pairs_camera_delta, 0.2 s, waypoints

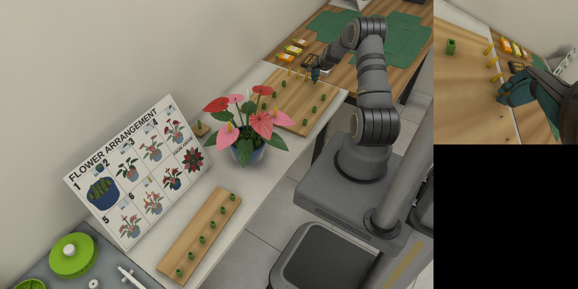R 418 -280 1484, 6 67 74, -7 -73 68, 4, tips 13 29 105, 18 44 106, 4 47 105. Base. Camera 980, -7 -67 -74

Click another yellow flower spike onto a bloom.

position x=-1 y=-4 z=-5 grip=-4 thumb thumb_x=+1 thumb_y=+7 thumb_z=-3 index index_x=-1 index_y=-3 index_z=-2 middle middle_x=+0 middle_y=-1 middle_z=-1
